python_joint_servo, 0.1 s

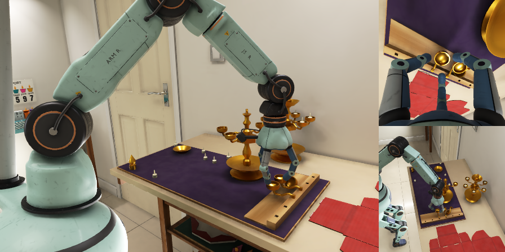R joints 40 32 97 8 44 -40, 378 -337 81, 0 0 -100, 100 -10 0, 50, tips 0 -33 147, 29 16 147, -29 17 146. Torso joints 245. Base. Camera -299 -571 418, 76 60 -25, 60 -79 -6
arm.servo_j([0.702, 0.553, 1.701, 0.147, 0.766, -0.704])
arm.gripper.move(0.050)
arm.move_thumb(0.000, -0.033, 0.147)
arm.move_index(0.029, 0.016, 0.147)
arm.move_middle(-0.029, 0.017, 0.146)
torso.move(0.245)
base.move(0.000, 0.000, 0.000)

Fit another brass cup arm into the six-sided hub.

arm.servo_j([0.697, 0.582, 1.710, 0.152, 0.729, -0.707])
arm.move_thumb(0.000, -0.032, 0.146)
arm.move_middle(-0.028, 0.016, 0.146)
